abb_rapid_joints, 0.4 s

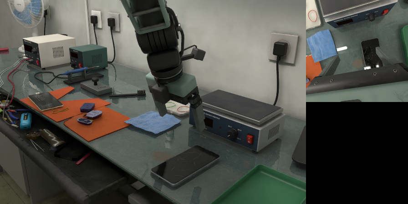R joints -67 66 24 70 -47 34 45, 366 570 90, 14 31 -94, 91 -41 0, 110. Torso joints 752. Camera 575 -86 402, -36 86 -37, 92 39 -1
MoveAbsJ [-67.0,66.1,23.6,70.0,-47.3,33.5,44.8], vmax, fine, tool0;
g_MoveTo 110.0;
Set_torso [751.5];

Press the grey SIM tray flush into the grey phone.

Stop;
